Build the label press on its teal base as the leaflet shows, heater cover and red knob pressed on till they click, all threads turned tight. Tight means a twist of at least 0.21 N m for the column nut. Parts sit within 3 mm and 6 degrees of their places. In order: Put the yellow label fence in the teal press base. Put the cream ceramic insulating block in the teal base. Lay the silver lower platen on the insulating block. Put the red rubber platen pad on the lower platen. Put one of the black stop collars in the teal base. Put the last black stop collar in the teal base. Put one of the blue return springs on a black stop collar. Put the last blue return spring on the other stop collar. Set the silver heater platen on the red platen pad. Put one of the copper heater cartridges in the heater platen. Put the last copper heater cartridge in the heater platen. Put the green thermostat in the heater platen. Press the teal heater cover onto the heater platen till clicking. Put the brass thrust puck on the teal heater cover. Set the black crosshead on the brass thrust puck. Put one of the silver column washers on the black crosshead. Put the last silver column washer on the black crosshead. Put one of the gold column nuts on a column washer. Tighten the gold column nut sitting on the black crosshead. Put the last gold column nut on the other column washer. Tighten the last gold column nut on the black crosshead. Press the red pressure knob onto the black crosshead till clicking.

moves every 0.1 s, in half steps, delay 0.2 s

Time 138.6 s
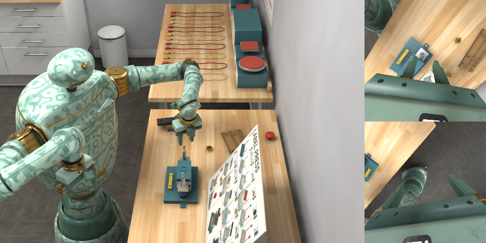C537 R411752488500600500445500416110e350721458 L494791599492598517588499547040e497743662

L493512622496438496500
L490518622497436495500
L488520621498436493500
L487522620498438493500
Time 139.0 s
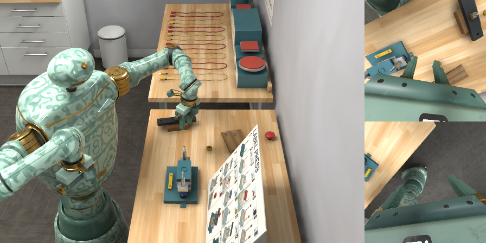C537 R411752488500600500445500416110e350721458 L494792626489599507555500583040e478740692

L487524617498438493500e371484557
L484528620501436493500e375490541
L482530619501438493500e381494528
L484532617501438493500e392498516
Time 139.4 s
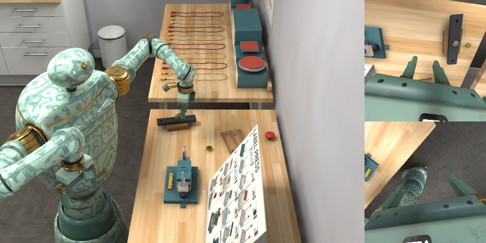C537 R411752488500600500445500416110e350721458 L492797653493600501510500599040e450736709

L485534618503440494500e404504508
L485542616504454496500e422514503
L486552608504468496500e442524499
L488562588503484497500
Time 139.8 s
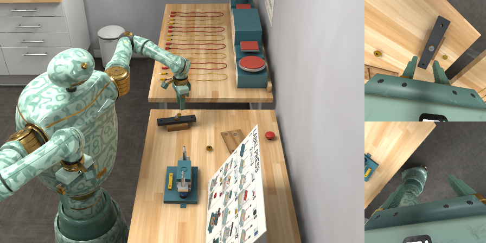C537 R411752488500600500445500416110e350721458 L488804680498600500463500593040e426736713

L492566563501496499500
L498554533
L499538513e503520500
L501518501e503514500
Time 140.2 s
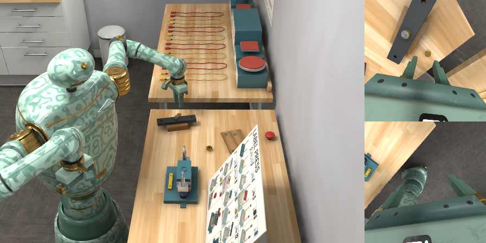C537 R411752488500600500445500416110e350721458 L485817700500600501449499586040e417741713

Le503506500
hold
hold
L499514501501500501500
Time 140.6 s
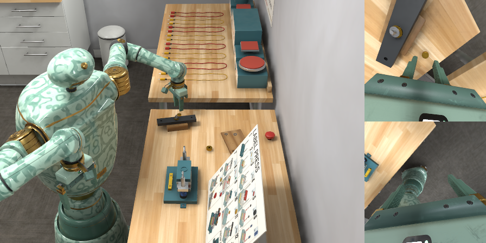C537 R411752488500600500445500416110e350721458 L485822702500600501450499586040e417744713

L499530501
L500538500
L500540500e510522498
L500532500
